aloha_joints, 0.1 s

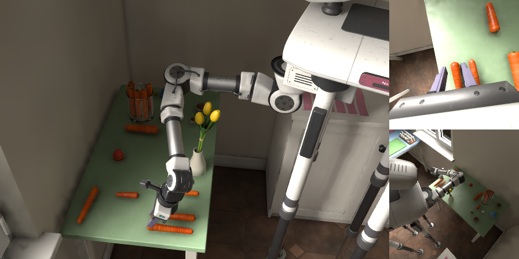R joints -11 92 -112 113 -122 77 112, 511 425 59, 39 14 -91, 36 -93 1, 34. Torso joints 677. Base. Camera 60 1077 1161, 32 -68 -67, -89 -45 3
[-0.191, 1.610, -1.962, 1.980, -2.125, 1.340, 1.949, 0.31, 0.677, 0.000, 0.000, 0.000]

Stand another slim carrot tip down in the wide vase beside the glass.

[-0.195, 1.594, -1.976, 1.955, -2.140, 1.325, 1.939, 0.31, 0.676, 0.000, 0.000, 0.000]
